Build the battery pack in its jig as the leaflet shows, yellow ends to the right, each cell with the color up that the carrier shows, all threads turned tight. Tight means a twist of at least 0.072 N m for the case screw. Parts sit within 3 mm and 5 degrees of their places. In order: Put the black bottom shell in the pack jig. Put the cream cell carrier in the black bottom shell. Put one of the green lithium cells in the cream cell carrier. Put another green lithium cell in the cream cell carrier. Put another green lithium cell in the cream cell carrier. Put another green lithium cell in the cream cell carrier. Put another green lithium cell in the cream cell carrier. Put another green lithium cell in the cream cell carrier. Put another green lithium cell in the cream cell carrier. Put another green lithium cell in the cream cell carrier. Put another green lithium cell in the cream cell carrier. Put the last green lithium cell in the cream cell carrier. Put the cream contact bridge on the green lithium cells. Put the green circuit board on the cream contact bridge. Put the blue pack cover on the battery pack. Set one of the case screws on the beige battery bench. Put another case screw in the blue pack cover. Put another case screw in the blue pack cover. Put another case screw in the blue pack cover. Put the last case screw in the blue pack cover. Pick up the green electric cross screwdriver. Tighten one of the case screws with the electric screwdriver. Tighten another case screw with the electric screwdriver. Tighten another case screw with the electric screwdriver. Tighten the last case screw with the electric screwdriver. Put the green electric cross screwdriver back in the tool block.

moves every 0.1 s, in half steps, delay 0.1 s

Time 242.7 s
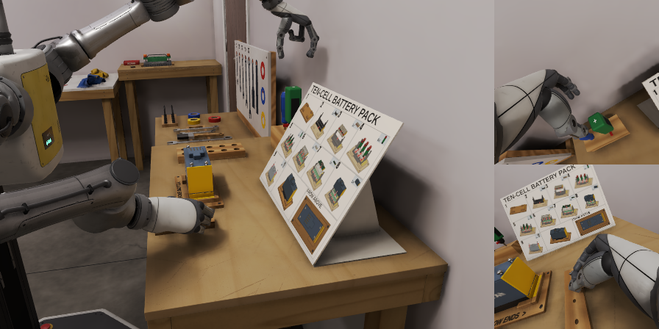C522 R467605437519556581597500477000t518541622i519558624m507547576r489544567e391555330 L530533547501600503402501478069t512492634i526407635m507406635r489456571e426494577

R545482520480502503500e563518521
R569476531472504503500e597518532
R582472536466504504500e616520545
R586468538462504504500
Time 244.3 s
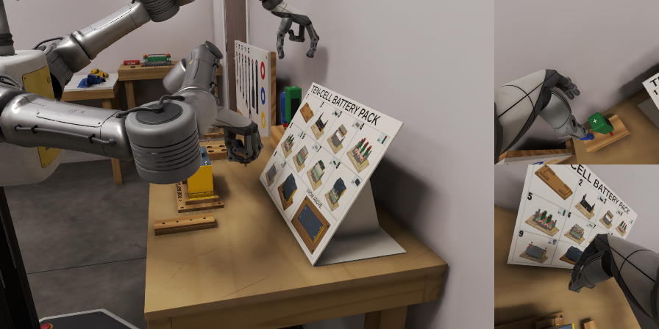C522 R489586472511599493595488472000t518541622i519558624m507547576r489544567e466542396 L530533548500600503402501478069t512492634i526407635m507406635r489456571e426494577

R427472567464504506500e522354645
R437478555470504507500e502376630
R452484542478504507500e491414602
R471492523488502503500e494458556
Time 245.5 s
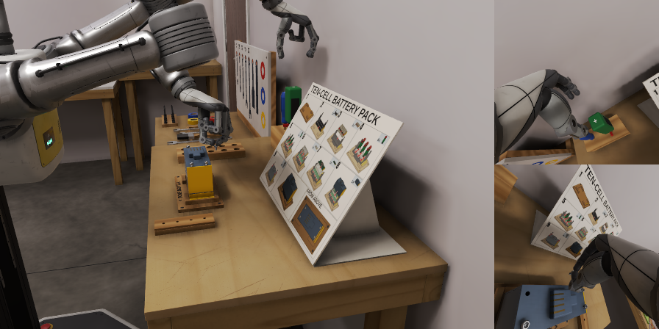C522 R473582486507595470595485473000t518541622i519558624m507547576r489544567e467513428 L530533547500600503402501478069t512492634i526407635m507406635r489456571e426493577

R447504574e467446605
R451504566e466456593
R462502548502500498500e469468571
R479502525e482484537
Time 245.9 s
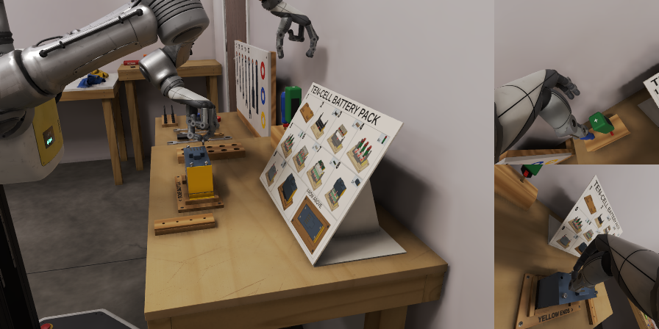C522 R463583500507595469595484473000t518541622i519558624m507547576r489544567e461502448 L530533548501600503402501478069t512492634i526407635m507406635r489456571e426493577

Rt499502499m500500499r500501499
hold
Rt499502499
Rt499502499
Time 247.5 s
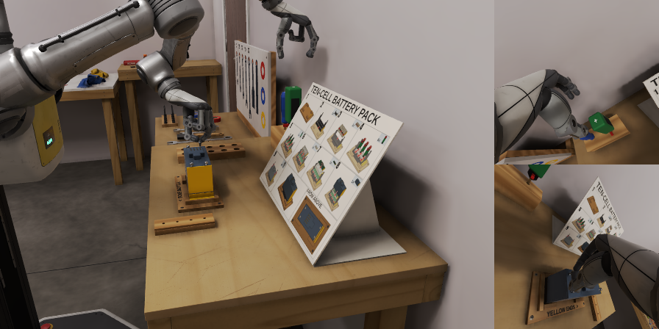C522 R462585502508595470595483473000t518541622i519558624m507547575r489545566e458498454 L530533548501600503402501478069t512492634i526407635m507406635r489456571e426493577

R498502496t499503499e492488506
Rt499503499e494492506
Rt499503499
Rt499503499
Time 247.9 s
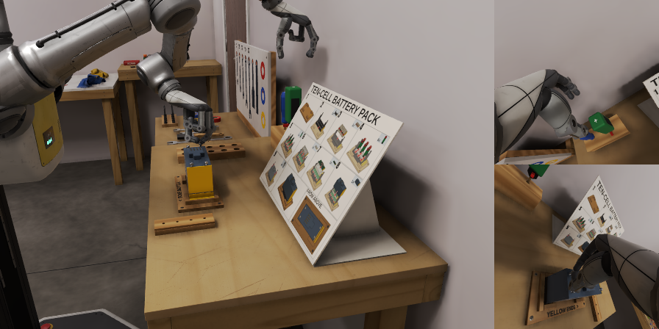C522 R462585502508595470595484473000t518541622i519558624m507547575r489545566e456496455 L530533548501600503402501478069t512492634i526407635m507406635r489456571e426493577

Rt499503499
Rt499503499
R498500498t499503499
Rt499503499e494494506
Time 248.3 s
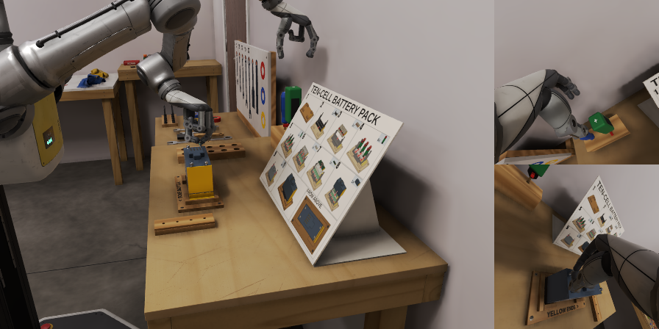C522 R462585502508595470595484473000t518541622i519558624m507547575r489545566e456496455 L530533548501600503402501478069t512492634i526407635m507406635r489456571e426493577

R498500498t499503499
Rt499503499
Rt499503499
Rt499503499
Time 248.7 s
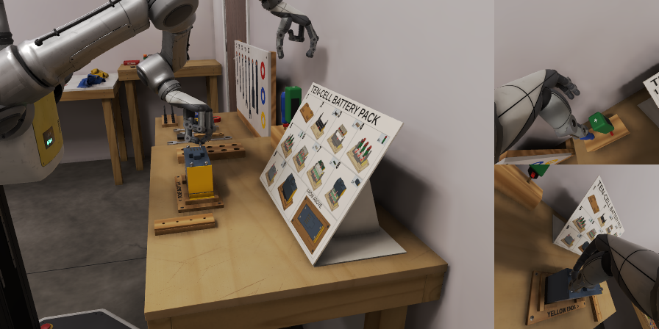C522 R462586502508595470595484473000t518541622i519558624m507547575r489545566e455495456 L530533548501600503402501478069t512492634i526407635m507406635r489456571e426493577

Rt499503499
R498500498t499503499
R498504498t499503499
Rt499503499
hold
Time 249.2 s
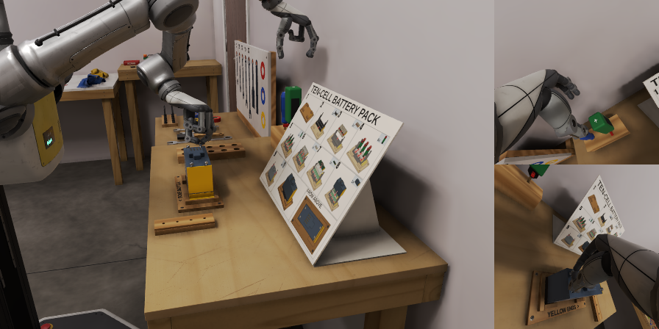C522 R462586502508595470595484473000t518541622i519558624m507547575r489545566e455495456 L530533548501600503402501478069t512492634i526407635m507406635r489456571e426493577

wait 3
Lt500502500i499497500m500499500r500500501
Lt499507501i499491502m500494501r500502514
Lt498514500i499488501m499487501r498489542
Lt498515499i500485499m499484500r498459558
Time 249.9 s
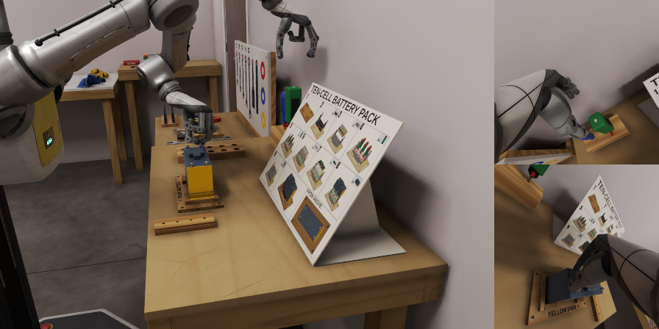C522 R462586502508595470595484473000t518541622i519558624m507547575r489545566e455495456 L530533548501600503402501478079t511496635i525400637m507403636r490458579e426493577

Lt498511498m499487499r498433545
Lr500440519
Lm500497500r502466501
Lr501488498
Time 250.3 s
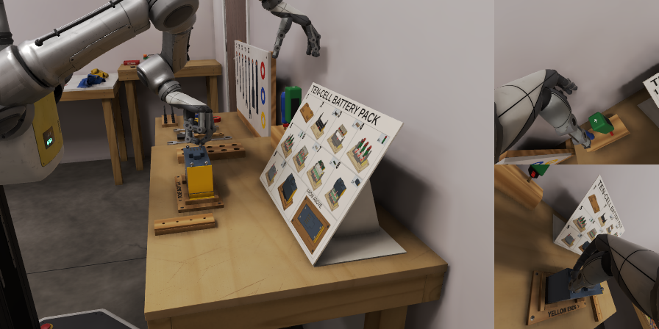C522 R462586502508595470595484473000t518541622i519558624m507547575r489545566e455495456 L530533548501600503402501478104t509510633i525388635m506388635r488390632e426493577

Ri500499499 Lt501496500i499502500m500503500r501501499
Rt500501500i500499500 Lt501492501i499505501m500507500r500506500
Rt500499500i500501500 Lt502490501i500508500m500509500r500510500
Lt502489500i500509500m500510500r500511500
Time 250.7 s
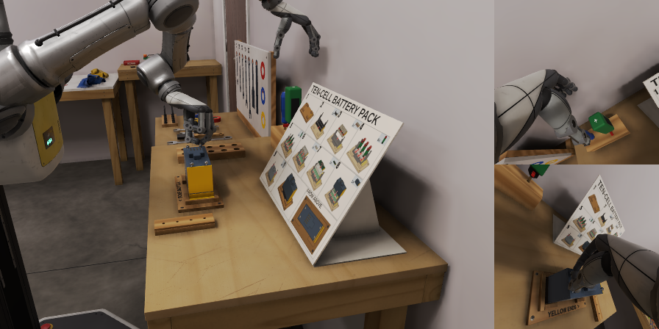C522 R462586502508595470595484473000t518541622i519558624m507547575r489545566e455495456 L530533548501600503402501478094t510503634i525393636m506394635r489394631e426493577

R498500498t500498500i500502500 Lt502489500i500510500m500511500r500511500
Lt502489500i500510500m500511500r500511500
Rt499496500i499504500 Lt501494500i500511500m500511500r500510500
Rt499495500i499507500m500500502r500499502 Lt501494500i500510500m500505500r500505500
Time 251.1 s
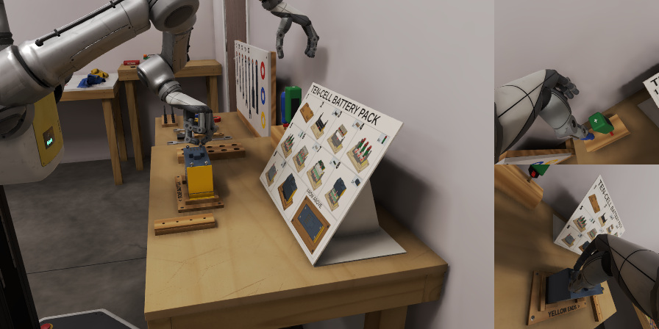C522 R462587502508595470595484473000t518540622i519559624m507547575r489545566e455495456 L530533548501600503402501478070t512491634i525404636m506405635r489406631e426493577

Rt499496500i499506500m500499503r500499504 Lt501496500i500504500m500505500r500504500
Rm499499504r500499504 Lt500499500m500501500
Rm499500502r500500503 Lt500494500i500503500m500503500
Rm499500502 Lt500499500i500501500m500501500
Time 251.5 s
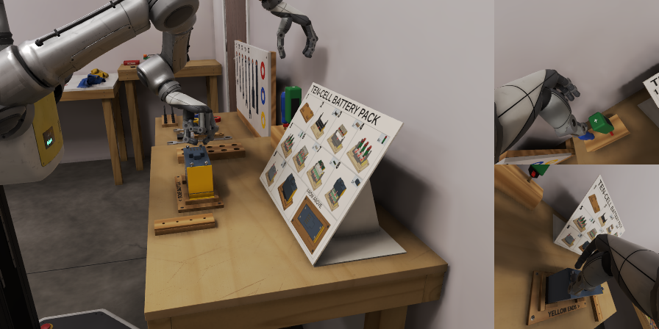C522 R462586502508595470595484473004t517536622i518566624m507546578r489543570e455495456 L530533548501600503402501478061t512487634i525411636m506411635r489412631e426493577

R498496498r500500501 Lt500496500i500502500
R498482496m500500502 L498500498t500501500m500501500
R500466492502498500500 L496506498t500501500
R507466480510490500500 L496516498
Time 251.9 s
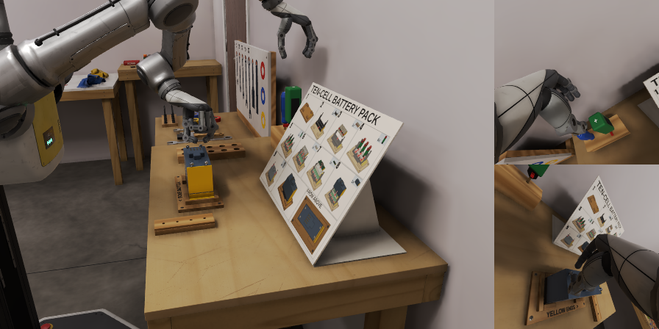C522 R462583502508595470595484473005t517535622i518566624m507546580r489543571e455493454 L530534548501600503402501478057t513485634i525413636m506412635r489412631e426493577

R512474466516484499500 L494524498498500500500
R514484463516484499500 L496532496
R512488466514486501500 L496536498498500500500
R514492467516484501500 L494542500498502500500
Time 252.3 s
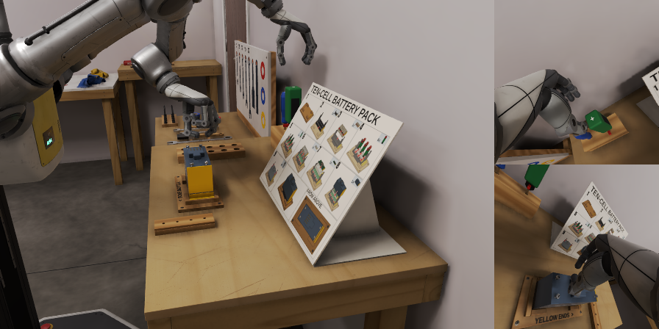C522 R465579496511598482597486482005t517535622i518566624m507546580r489543571e456489439 L530540548501600502402501478057t513486634i525413636m506412635r489412631e426495579

R516492463518482501500e504494408 L494542502
R518494455522478503500e501498388 L494538500498500500500
R520494447524476503500 L496532498498500500500
R523496443526474503500 L496528498
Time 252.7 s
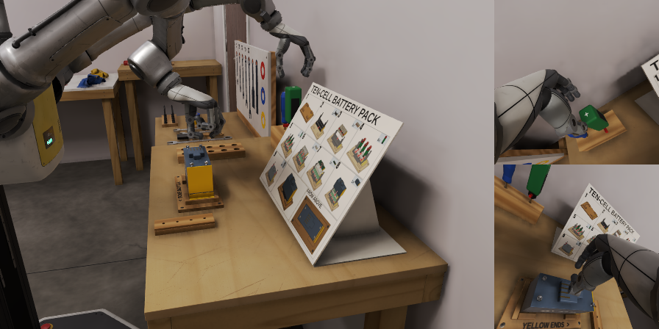C522 R469579488511599498599489496005t517535622i518566624m507546580r489543571e456488417 L529549548501600500402501478057t513486634i525413636m506412635r489412631e426498582

R522500445526474505500 L496524498
R524502447526474507500 L496514500
R524506447526474509500 L498504500
R524508447526474509500
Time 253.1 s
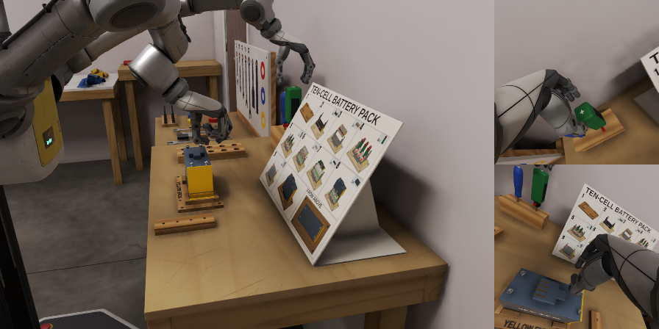C522 R474579477504598518599493513005t517535622i518566624m507546580r489543571e450495386 L529552548501600500402501479057t513486634i525413636m506412635r489412631e426499583

R524512447524474509500
R524514447524474511500
R524516449523474513500
R524518451523474515500
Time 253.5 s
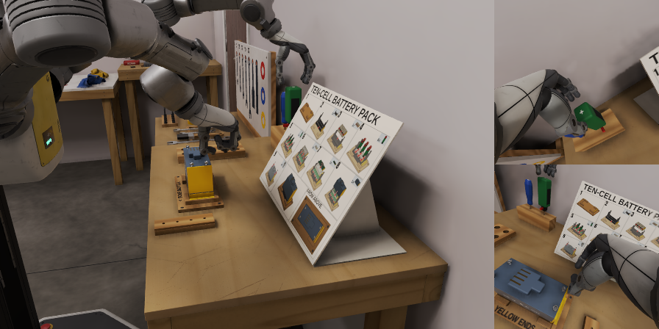C522 R478582468494595532596497529005t517535622i518566624m507546580r489543571e442502368 L529552548501600500402501479057t513486634i525413636m506412635r489412631e426500583

R526518453523476513500
R528514459522480511500
R523512469516486509500
R513506485510492506500
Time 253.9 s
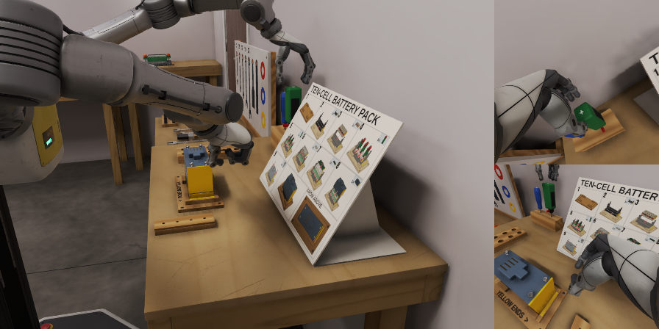C522 R483585459479588543589500545005t517535622i518566624m507546580r489543571e432514353 L529552548501600500402501479057t513486634i525413636m506412635r489412631e426500583

hold
R498498504
hold
hold
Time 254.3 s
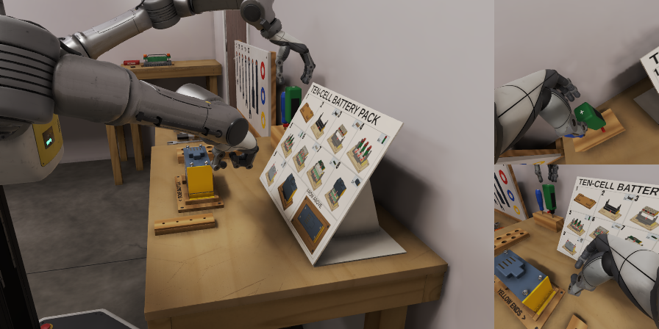C522 R484586458477587544589500546005t517535622i518566624m507546580r489543571e432516352 L529552548501600500402501479057t513486634i525413636m506412635r489412631e426500583

hold
hold
R498500504
hold
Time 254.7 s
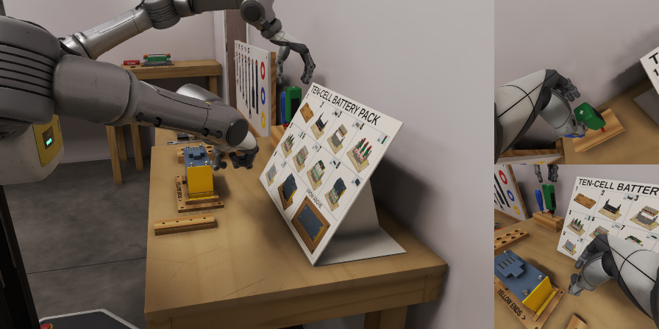C522 R484586458477586545589500546005t517535622i518566624m507546580r489543571e432516352 L529552548501600500402501479057t513486634i525413636m506412635r489412631e426500583

hold
hold
L496528502
L496558502500498500500
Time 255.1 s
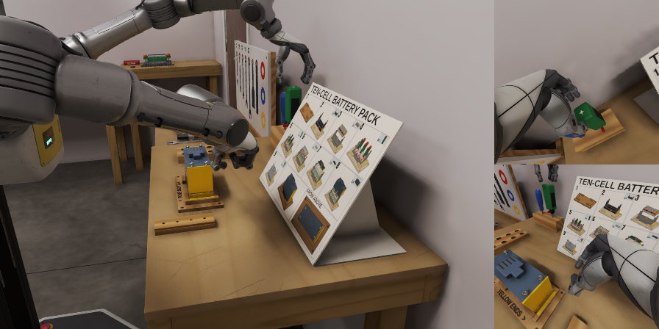C522 R484586458477586545589500546005t517535622i518566624m507546580r489543571e432516352 L529554548501600500402501479057t513486634i525413636m506412635r489412631e426500584

L498572504
L498564502
L496544502
R496496502 L496520502
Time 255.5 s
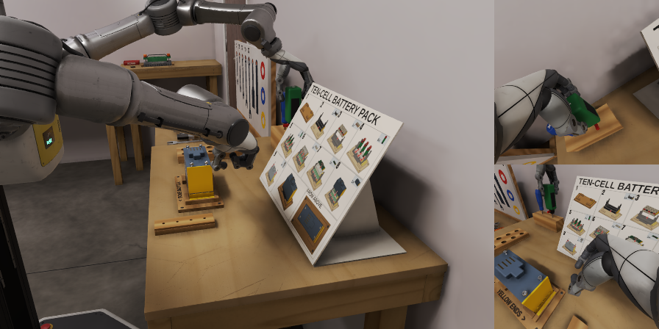C522 R484586458477586544589500546005t517535622i518566624m507546580r489543571e432516352 L529567548500600500402500478057t513486634i525413636m506412635r489412631e427504585

L496504502
hold
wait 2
Lt501497500i500503500m500504500r500504500
Lt501493500i500507500m500507500r500507500
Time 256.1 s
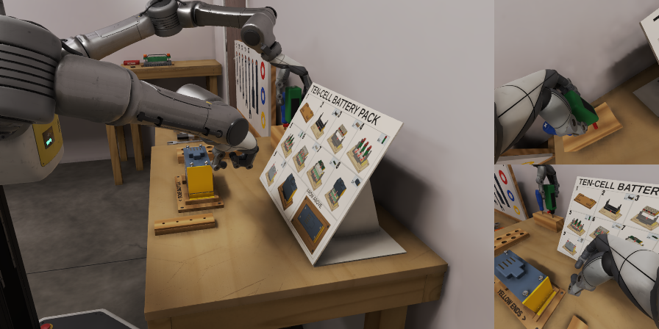C522 R484586458477586545589500546005t517535622i518566624m507546580r489543571e432516352 L529568548501600500402501478057t513486634i525413636m506412635r489412631e428506585

Lt502490500i500510500m500510500r500510500
Lt502489501i500511500m500511500r500511500
Lt502490501i500511500m500511500r500511500
Lt500497499i500503499m500501499r500505500
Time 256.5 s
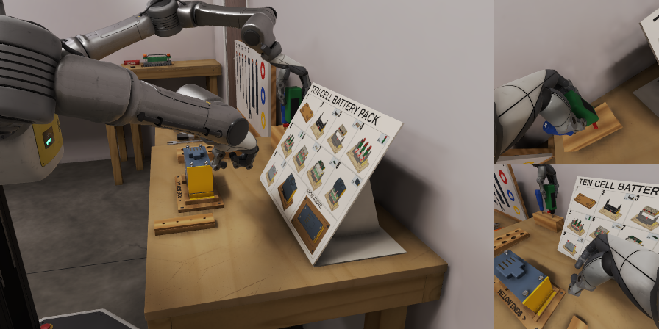C522 R484586458477586545589500546005t517535622i518566624m507546580r489543571e432516352 L529568548501600500402501478040t514478634i525422636m506422636r489422631e428506585

Lt501484496i499508498m500503498
Lt503471491i498513496m500505497
L498496502t503468490i498516495m500508497
L496490502t503468490i498520495m500512497r500506498
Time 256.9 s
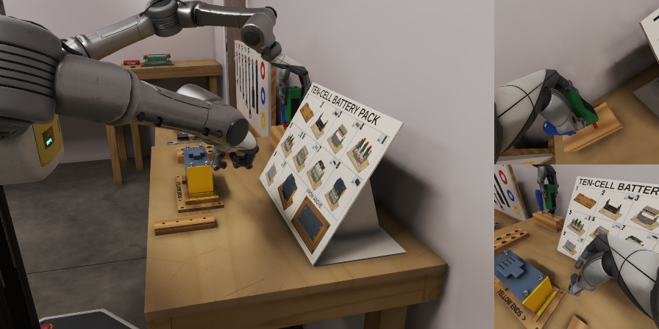C522 R484586458477586545589500546005t517535622i518566624m507546580r489543571e432516352 L529568548500600500402501478037t514476634i524423636m506422635r489426632e428506585

L496476500t503469490i499521494
L496454500t503469490
L496436502t503468490r500504499
L496420502t503468489
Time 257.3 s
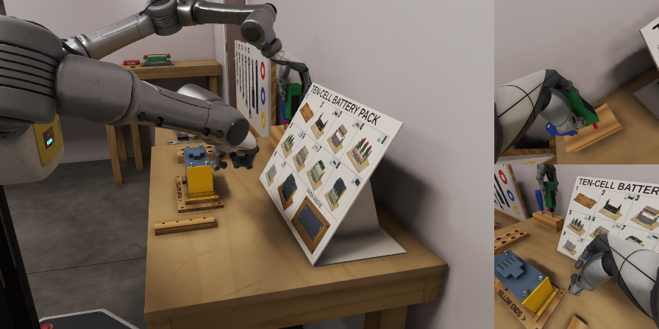C522 R484586458477586545589500546005t517535622i518566624m507546580r489543571e432516352 L529564548500600500403500478036t514476634i525424636m507423636r488428631e427504585

L494422500t503468489
L488436495t503467489
L471454483500506500500t503468489
L444464463500512500500t503468489e473470513
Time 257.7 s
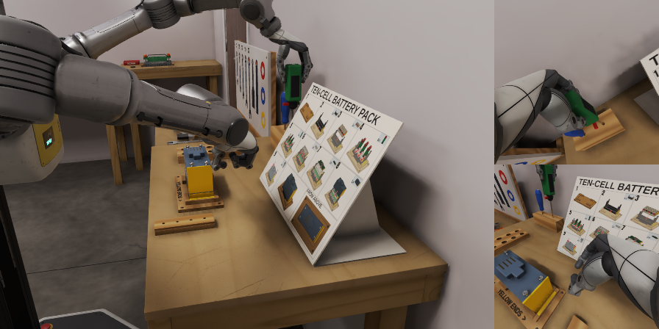C522 R484586458477586545589500546005t517535622i518566624m507546580r489543571e432516352 L528549547501600500402501478036t514476634i526424635m507423636r488429631e424497584

Re506496506 L418472448500518500500t503468489e465466520
L405474440500520500500t503468489e463468524
L403478438500522500500t503468489e465472522
L403478436498522502500t503468489e467474519
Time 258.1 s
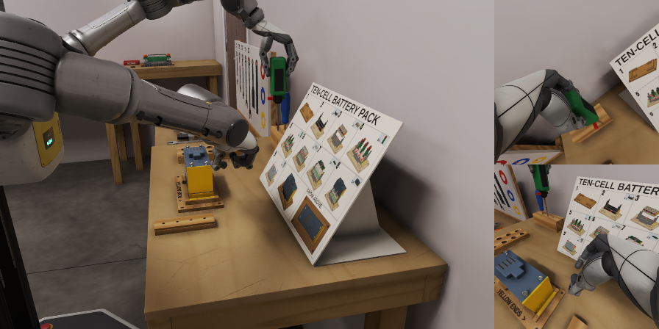C522 R484586458477586545589500546005t517535622i518566624m507546580r489543571e432515353 L512544536501600500400502491036t514476634i526424635m507423636r488429631e416489589

L403480436498522502500t503468489e471478515
L403478436500522502500t503468489e473478511
L403480438500522502500t503468489e478478505
L403478436500522502500t503468489e480480503
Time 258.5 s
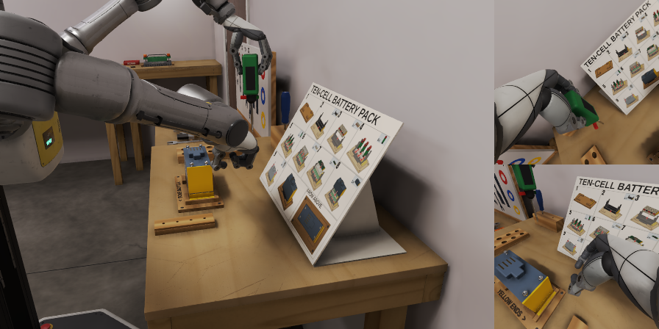C522 R484586458477586545589500546005t517535622i518566624m507546580r489543571e432515353 L492540523502600500400502507036t514476634i526424635m507423636r488429631e409484592

L403478436500522502500t503468490e482480499
L403480436500522502500t503468490e484480495
L407482440498520502500t503468490e486482493
L416488446498518502500t503468489e490486492
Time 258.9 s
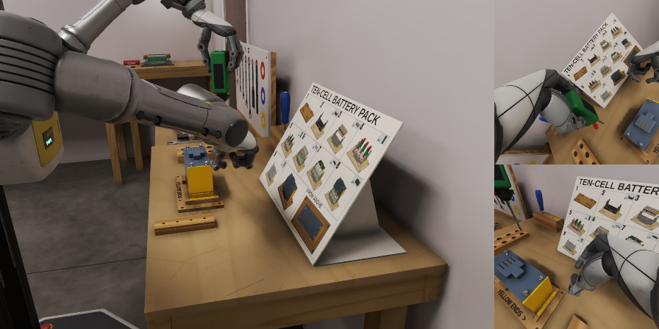C522 R484586458477586545589500546005t517535622i518566624m507546580r489543571e432515353 L472537509501600500402501522036t514476634i526424635m507423636r488429631e404479591

L438502461500514502500t503468489e498492492
L465522478500508502500t503468489m499512496e508502494
L486524493t503468490r501502500
L496514500t503468490
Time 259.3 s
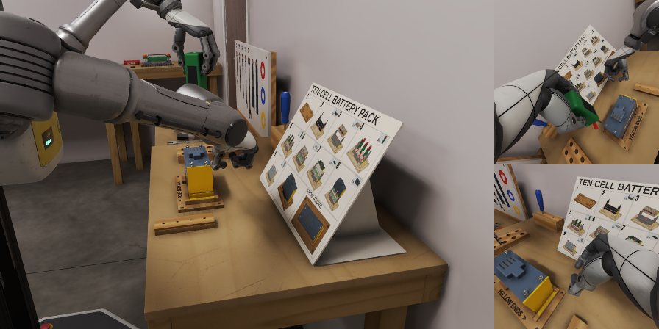C522 R484586458477586545589500546005t517535622i518566624m507546580r489543571e432515353 L462538502501600500404501530036t514476634i526424635m507423636r488429631e404477590

Lt503468489r501503500
Lt503468489
Lt503468490r500504499
Lt503468490
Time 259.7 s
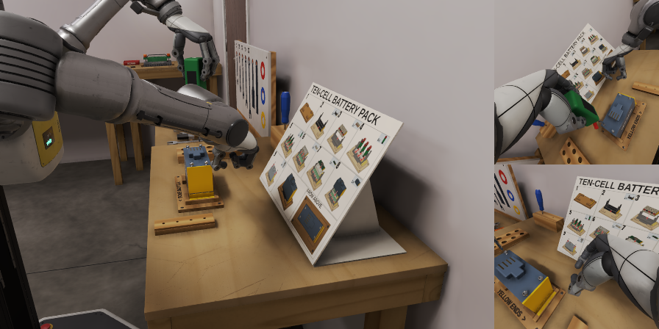C522 R484586458477586545589500546005t517535622i518566624m507546580r489543571e432515353 L462540502500600500405501530036t514476634i526424635m506423636r489429632e405478590

L498498502t503468490
L500506506t503468489
L502512508t503468489
L500512508t503468489
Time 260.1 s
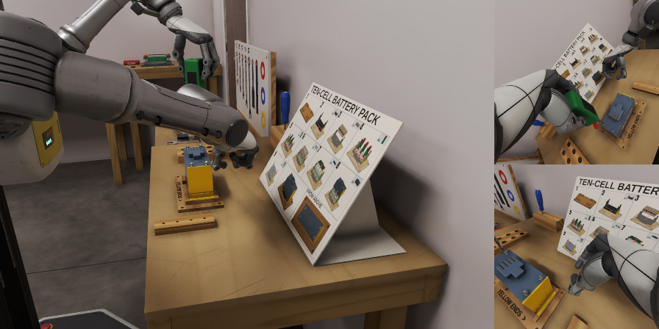C522 R484586458477586545589500546005t517535622i518566624m507546580r489543571e432515353 L462542502500600500405500530036t514476634i526424635m506423636r488429631e405479591

L498508504t503468490
L496506502t503468490
L496506502t503468490
L496510502t503468489i497520494
